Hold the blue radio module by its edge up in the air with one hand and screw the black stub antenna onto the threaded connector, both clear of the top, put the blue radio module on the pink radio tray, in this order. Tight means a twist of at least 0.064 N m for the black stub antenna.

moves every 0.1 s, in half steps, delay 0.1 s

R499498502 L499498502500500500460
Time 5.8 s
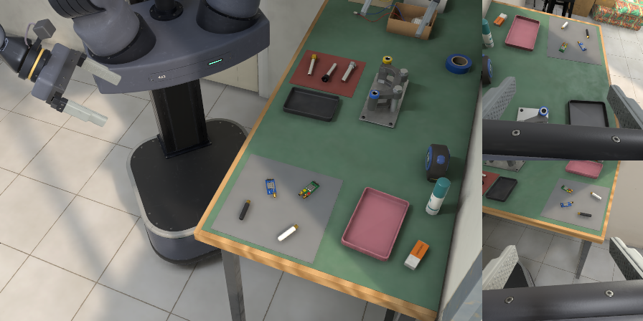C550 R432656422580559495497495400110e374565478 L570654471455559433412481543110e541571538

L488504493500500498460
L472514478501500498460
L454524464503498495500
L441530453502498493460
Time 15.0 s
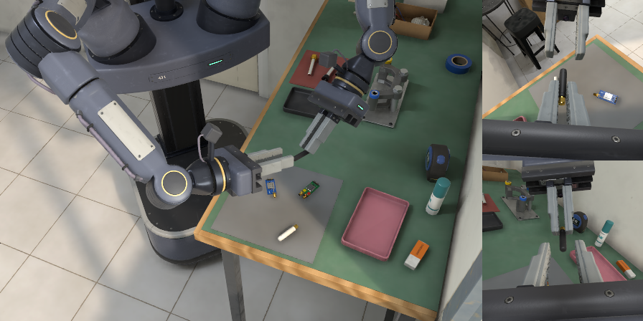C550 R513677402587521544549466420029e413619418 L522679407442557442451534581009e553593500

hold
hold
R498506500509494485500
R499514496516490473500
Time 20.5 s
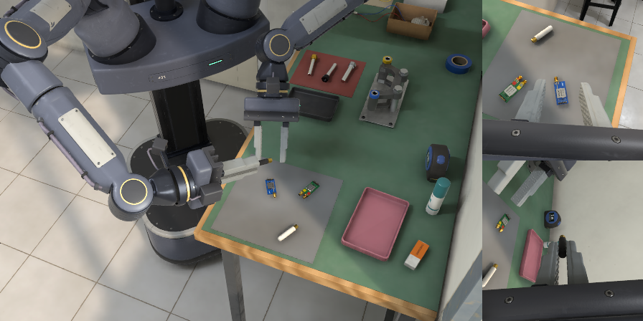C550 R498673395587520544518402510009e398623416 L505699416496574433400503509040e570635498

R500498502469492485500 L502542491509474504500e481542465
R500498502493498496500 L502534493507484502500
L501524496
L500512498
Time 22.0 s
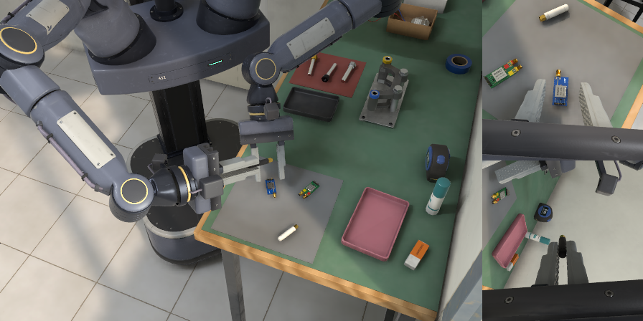C550 R499673395587520545501408539009e396625416 L505709414506578438400500490040e566644490

L500506498
L500508498
L500508498
L501506498498498500500
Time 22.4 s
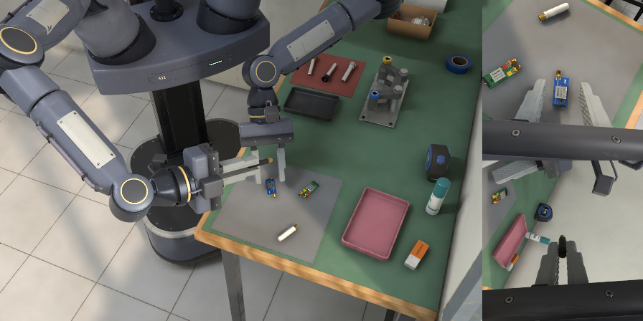C550 R499673395587520545501408539009e396625416 L505711413506578438400500490040e566645490

L501506498
L502508500
L500508498
L500508498
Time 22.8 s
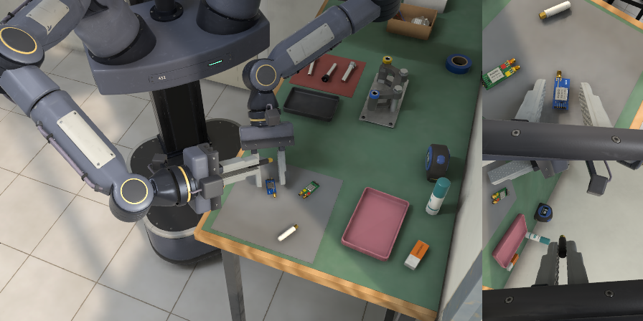C550 R499673395587520545501408539009e396625416 L506713413506578437401500490040e566647490

L500508498
L500506500
L500506500
L500506500
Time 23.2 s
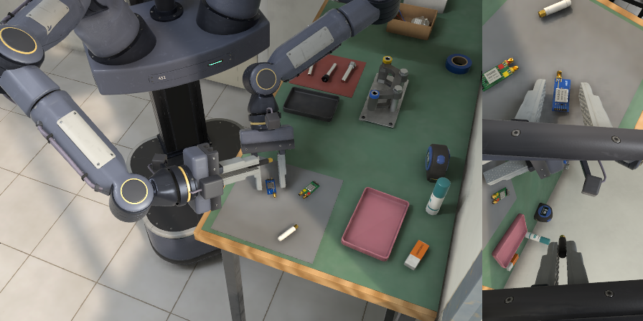C550 R499673395587520545501408539009e396625416 L506715412506578437401500490040e565648489

L500498502
hold
hold
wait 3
L498498500500500500460
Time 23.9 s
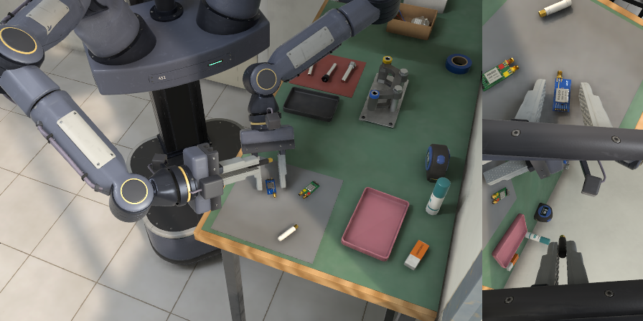C550 R499673395587520545501408539009e396625416 L506715412506578437401500490040e565648489

hold
hold
hold
hold
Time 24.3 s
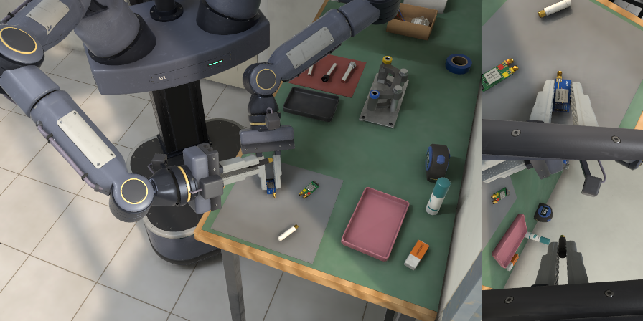C550 R499673395587520545501408539009e396625416 L506714412506578437401500490019e565648489

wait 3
L500488502
L499474502500502498500
L499464502497510497500
L498458500493520496500
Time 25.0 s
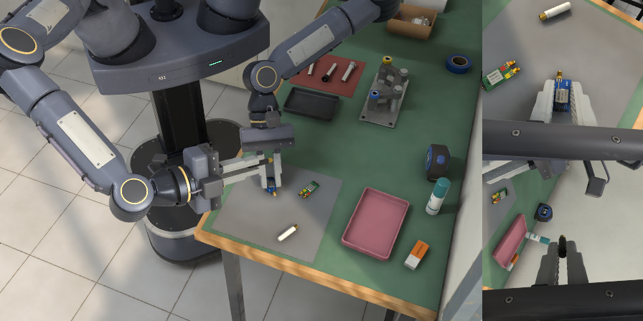C550 R499673395587520545501408539009e396625416 L506712412506578437400500490019e565646489

L500452498491530496500
L500448500488536495500
L508452500488536493500
L516456500488538493500
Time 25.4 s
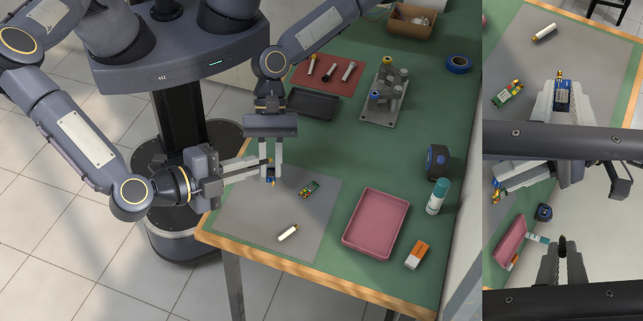C550 R499673395587520545501408539009e396625416 L505703412496574432401504510019e569637495

L527460500488538493500
L533468502488538493500
L533470502488538493500
L533472502488538495500
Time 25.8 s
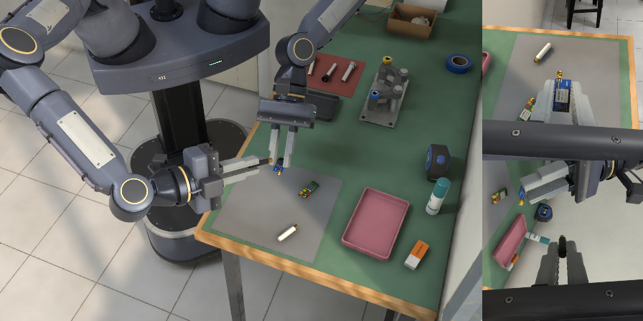C550 R499673395587520545501408539009e396625416 L511695411481568429407511536019e572625505

L528478503490534494500
L527476502488528495500
L527474500488528495500e422388468
L531472501488532495500e423412465
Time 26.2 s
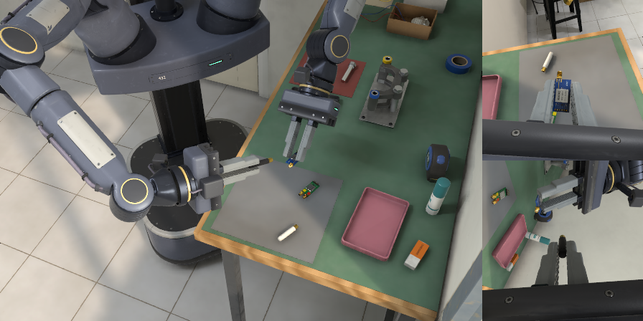C550 R499673395587520545501408539009e396625416 L518689412465563430421520558019e561598506

L532470504490536492500
L533474508490536492500
L531474507490536494500
L518476500491532496500
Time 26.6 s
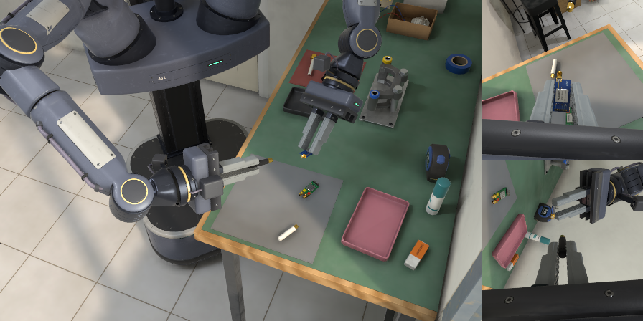C550 R499673395587520545501408539009e396625416 L524684412453560435437528572019e554591504

R503500505 L503480495493524496500
R520504514 L488486493495512497500
R539508523 L484492494
R552512528 L489496497
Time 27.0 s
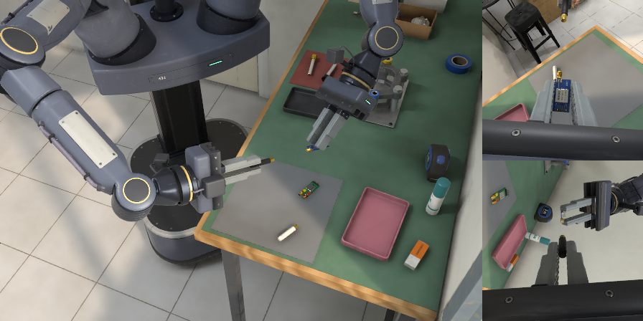C550 R500674396587520545501408539009e397626416 L526680411444558441451534580019e553591502

R553512530 L496498499
R541508525
R524504515499502502500
R510500508
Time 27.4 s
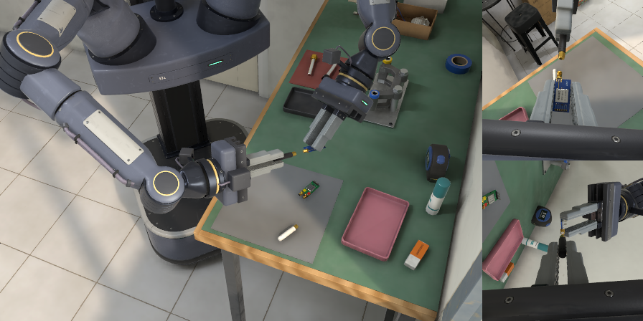C550 R511676401587520545501408539009e403628415 L525679410444558441451534580019e552591502

hold
hold
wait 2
R502500501
R505500503
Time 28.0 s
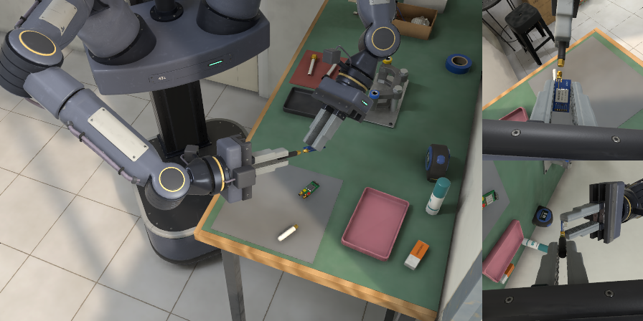C550 R512677402587521544502408539009e404627416 L525679410444558441451534580019e552591502

R505500505
R503498503
R503498503
R503498503
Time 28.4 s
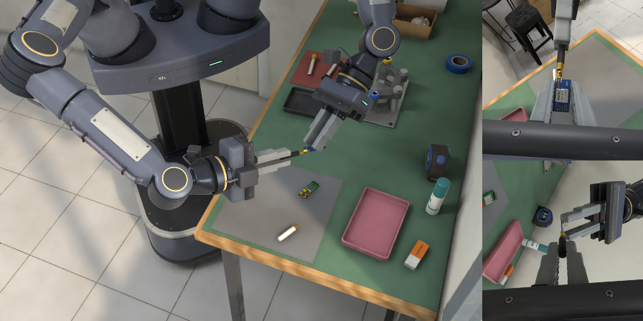C550 R513677403587521544502408539009e405627416 L525679410444558441451534580019e552591502

R503500503
R503500503
hold
R500498502
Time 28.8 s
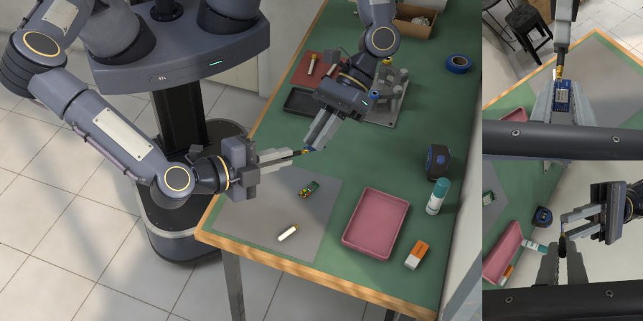C550 R514677403587521544502408539009e405628415 L525679410444558441451534580019e552591502

R501498504
R503500503
hold
R499498502 L499498502
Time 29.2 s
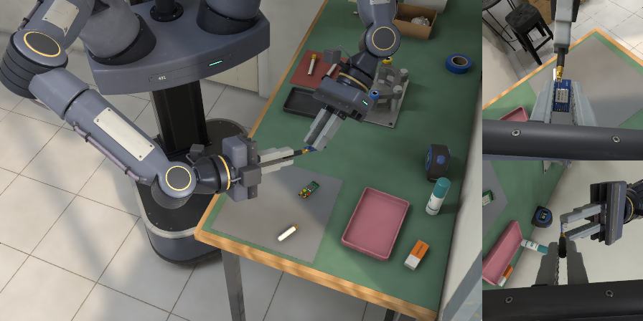C550 R515677403587521544502408539009e405628415 L525680410444558441451534580019e552591502

hold
hold
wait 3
R498498500504500501500
R498498500531508515500
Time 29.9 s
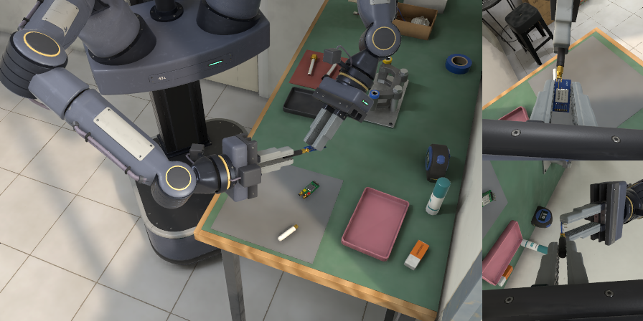C550 R515677403587521544502408539009e405628415 L525679410444558441451534580019e552591502

R498498500561516530500
R499498502576518539500
R500498502582520542500
R500498502582520542500
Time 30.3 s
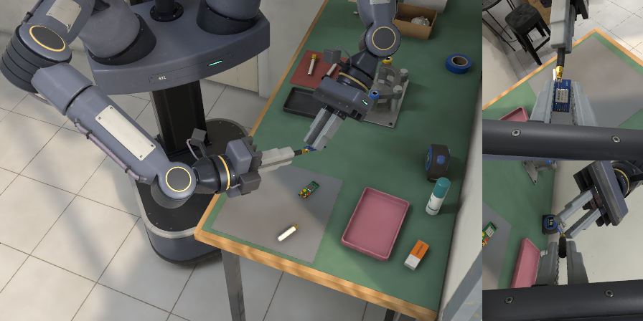C550 R515677403587521544526404494009e407625416 L525679410444558441451534580019e552591502

R498498500582520540500
R498498500582520542500
R499498502580520542500
R500498502582522542500
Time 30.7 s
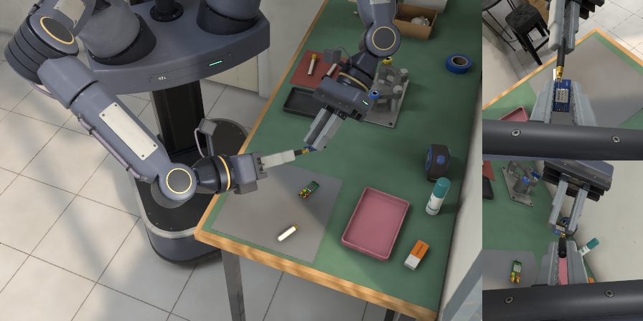C550 R515677403587521544547437438009e411622417 L525679410444558441451534580019e552591502

R500498502580520540500
R500498502582520542500
R500498502582520542500
R500498502582522542500
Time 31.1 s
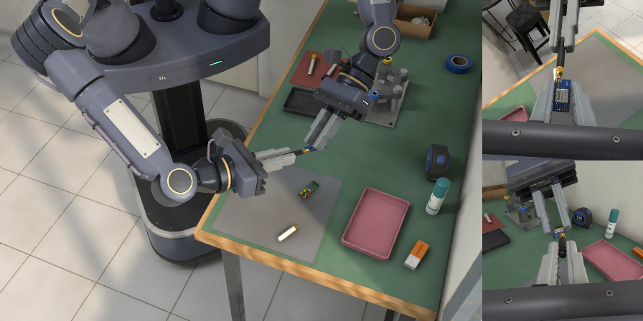C550 R515677403587521544545499411009e415619419 L525679410444558441450534580019e552591502

R500498500580522542500
R500498502580520540500
R500498502582522542500
R500498502582522542500
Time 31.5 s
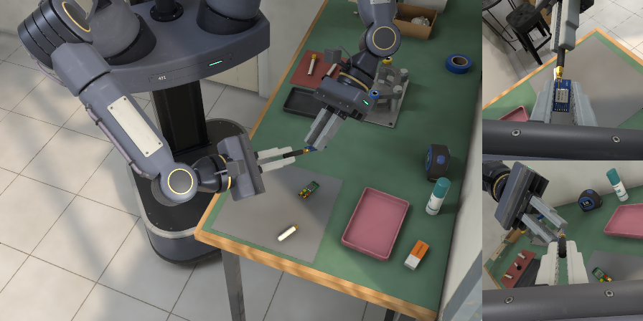C550 R515677403587521544523562425009e418616420 L526679410444558441450534580019e552591502

R500498500580520540500
R500500500580520540500
R500500502559516531500
R500500502526508514500
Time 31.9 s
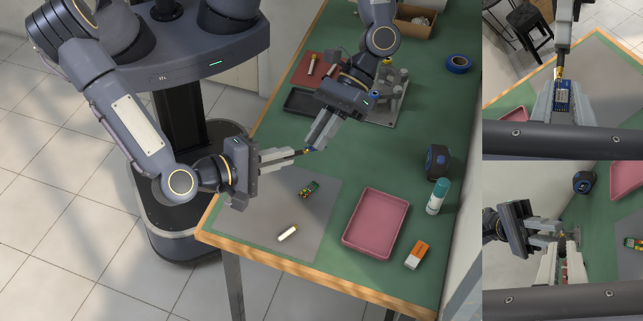C550 R515677403587522544491595471009e421615421 L526680410445558441450534580019e552591502

hold
hold
R500500500500502498511
hold
hold
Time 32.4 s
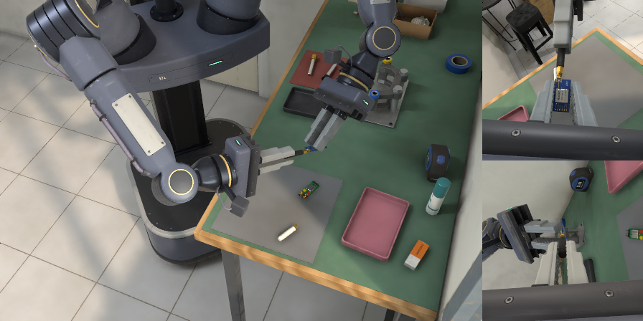C550 R515677403587521544488597477011e422615421 L526680410444558441450534580019e552591502

R499500502498500500500 L498498500
R499498502486496495500
R499498502451488475500
R499498502420480458500
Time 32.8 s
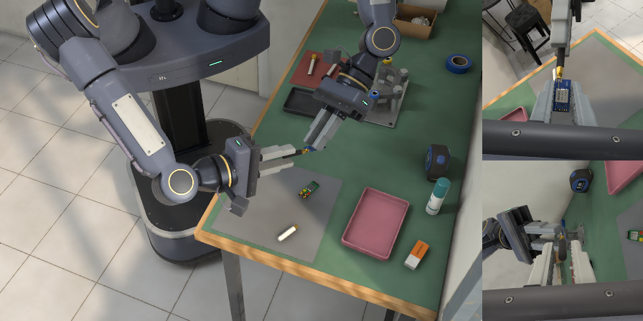C550 R515677403587522544489596473020e422614421 L525680410444558441451534580019e552591502

R497500503406476451500
R498498500401474448500
R498498500401474448500
R499498502401476450500
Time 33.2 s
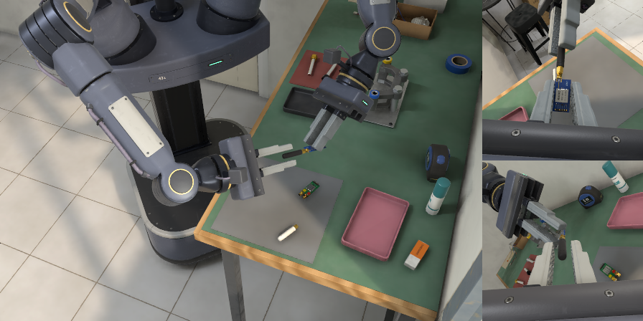C550 R515677403587521544525558422020e418617420 L525680410444558441451534580019e552591502

R499498502401476448500
R498498500401476450500
R498500500403476450500
R499498502401474450500
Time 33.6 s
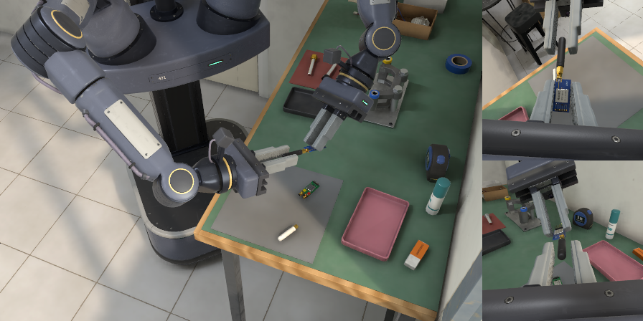C550 R515677403587521544548480415020e414620418 L525680410444558441451534580019e552591502

R497498503401474450500
R499498502403476450500
R499500502403476450500
R498498500401476450500
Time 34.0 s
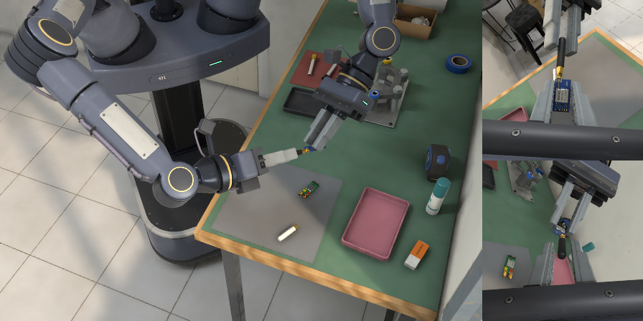C550 R515677404587522545540416463020e410623417 L525679410444558441451534580019e552591502

R498498500401476450500
R499498502401474448500
R499500502401474448500
R498498500401474450500
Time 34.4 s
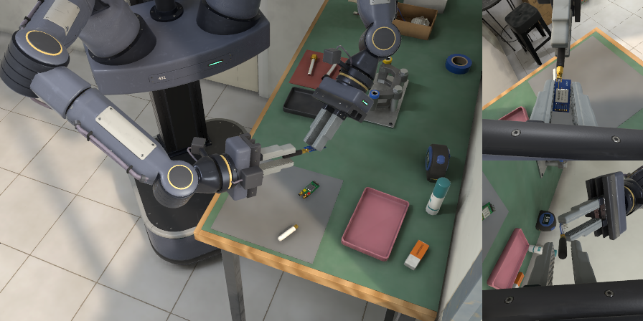C550 R515677404587522545505407536020e406628415 L525679410444558441451534580019e552591502

R498498500401476450500
R499498502403476450500
R499500502403476450500
R499498502410478454480
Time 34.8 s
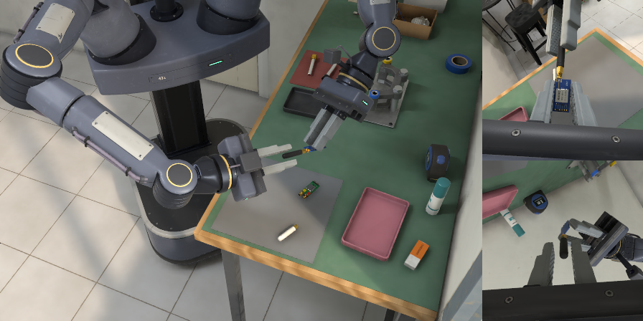C550 R515677403587522544467459585020e402634415 L525679410444558441451534580019e552591502

R498498500441486469500
R499498502474494488500
R499498502493498496500
hold
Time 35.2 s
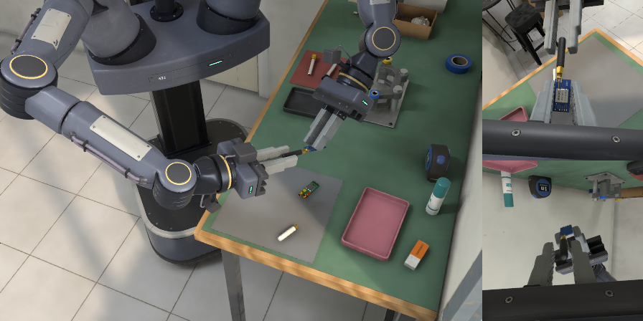C550 R515677403587522544453508588010e399638414 L525679410444558441451534580019e552591502

R498498500500500500500
hold
hold
hold
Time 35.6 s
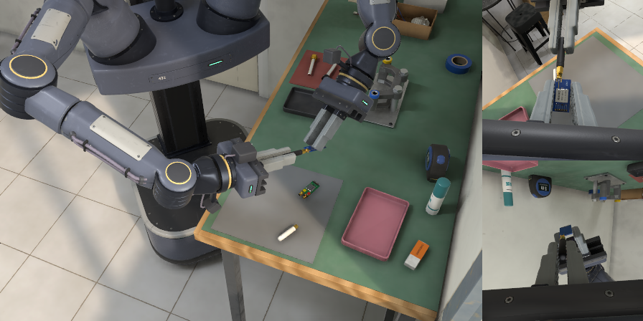C550 R515677403587522544453508588009e399638414 L525679410444558441451534580019e552591502

R500498502540510521500
R500498502580520542500
R499498502597524550500e523466503
R498498500596524548500
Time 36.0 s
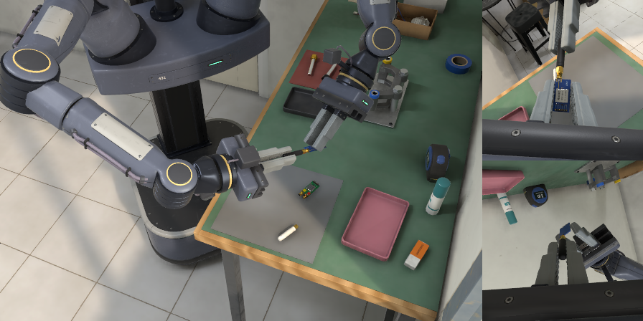C550 R515677404587523545464466587009e401635414 L525679410444558441451534580019e552591502

R498498500597526550500
R500498500597526550500
R500498500599526552500
R500498500597524550500
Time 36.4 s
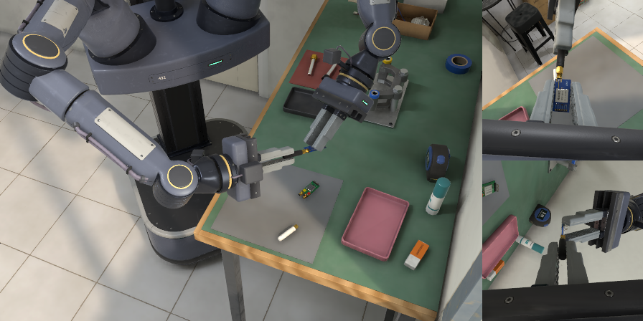C550 R515677404587522545501410543009e405629415 L525679410444558441451534580019e552591502

R498498500597526550500
R498498500599526552500
R500500500597526550500
R500500500597526550500
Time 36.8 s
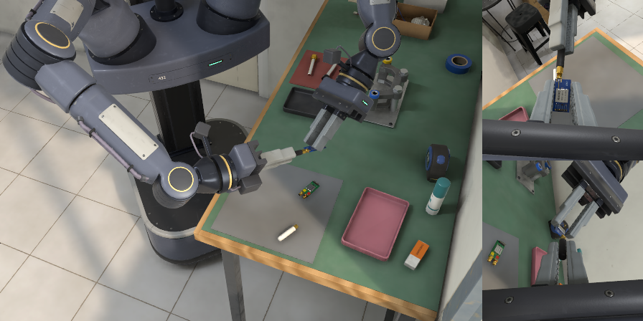C550 R515677404586522545538412470009e409624416 L525680410444558441451534580019e552591502

R498498500597526550500
R498498500599526552500
R500500502597524550500
R500500502597524550500
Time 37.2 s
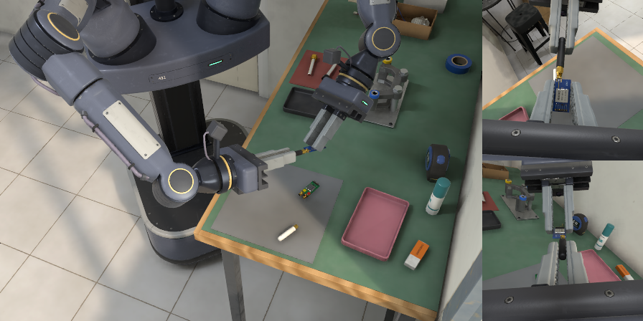C550 R515677404587521545550472418009e414620418 L525680410444558441451534580019e552591502

R498498500599526552500
R498498500599526552500
R498498500599526552500
R500500502597524550500
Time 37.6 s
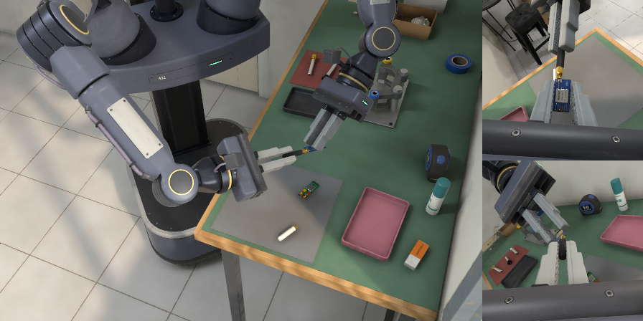C550 R515677404587521545530550419009e417617419 L525680410444558441451534580019e552591502

R500500502599524552500
R499500502592524547511
R499498502562516534500
R498498500531508517500
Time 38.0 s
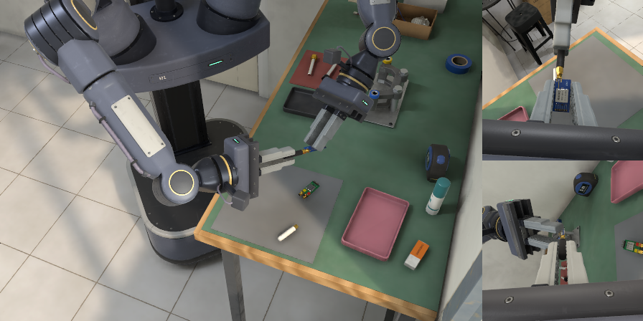C550 R515677404587521544493595469009e421615421 L525680410444558441451534580019e552591502

R498498500510502506500
hold
R499498502500500500500
hold
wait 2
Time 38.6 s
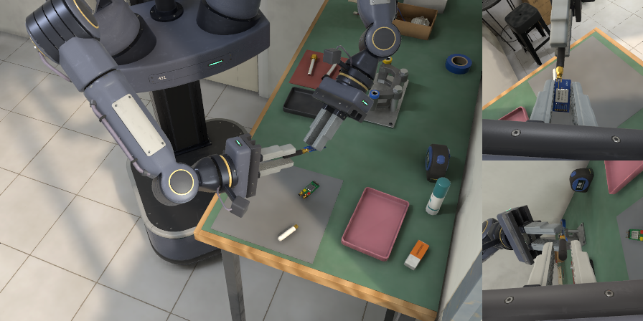C550 R515677403587522544488597477020e422615421 L525680410444558441451534580019e552591502

R499498502460490479500
R499498502420480458500
R499500502401476450500
R499500502401476450500
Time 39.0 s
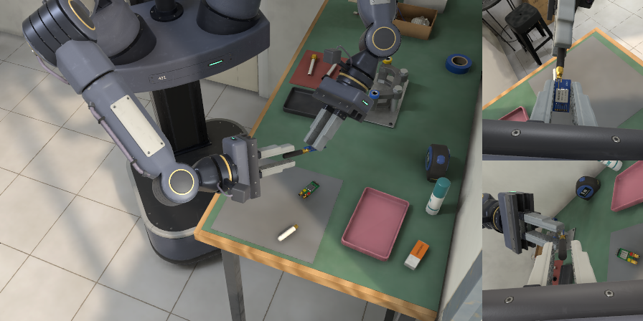C550 R515677403587521544509581443020e420616421 L525679410444558441451534580019e552591502

R499498502403476450500e490512494
R498498500401474448500
R498498500399474449500
R498498500401476450500
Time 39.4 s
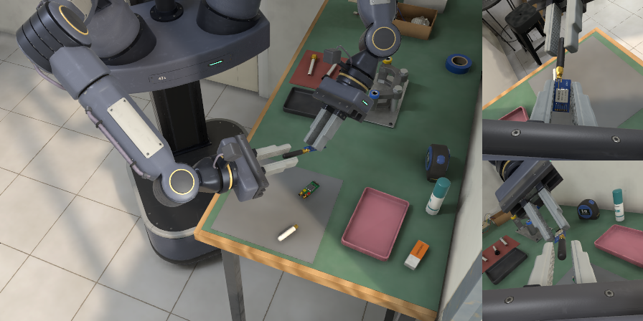C550 R516677404587521545542515411020e417618419 L525680410444558441451534580019e552591502

R497498503401476448500
R499498502401474448500
R498498500401474450500
R499498502403476450500
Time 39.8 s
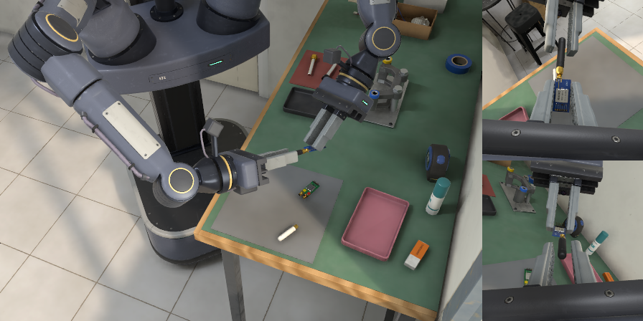C550 R515677404587522545546431445020e412622417 L525679410444558441451534580019e552591502

R499498502403476450500
R499498502399474449500
R498498500399474449500
R498500500403476450500
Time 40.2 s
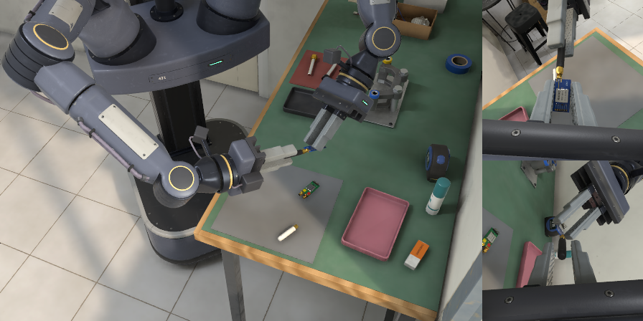C550 R515677404587522545522403505020e409625416 L525679410444558441451534580019e552591502

R498500500401476448500
R498498500401476450500
R499498502401474450500
R499498502401474448500
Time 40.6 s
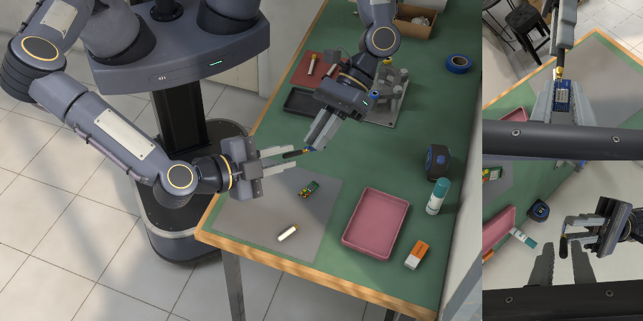C550 R515677403587522544482431570020e405630415 L525679410444558441451534580019e552591502

R498498500403476450500
R498498500408478453480
R499498502436484466500
R499498502469492485500
